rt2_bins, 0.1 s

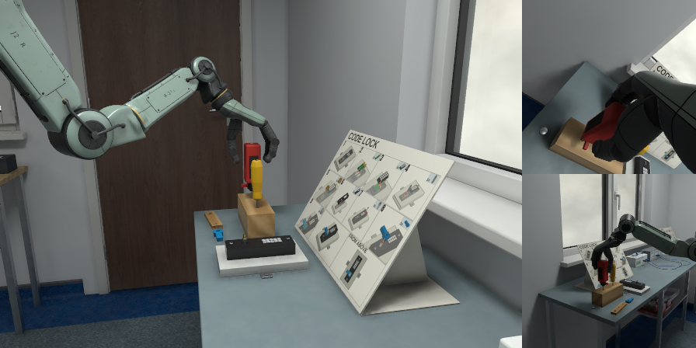R 690 142 188, 3 -5 -100, 93 -36 4, 64, tips 20 14 148, 28 98 150, 5 98 150, -16 98 146. Base. Camera 193 -800 398, 47 85 -24, 87 -49 -1

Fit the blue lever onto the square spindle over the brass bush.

0 128 128 130 128 128 128 112 128 128 128 128 128 128 128 128 128 128 128 128 128 128 128
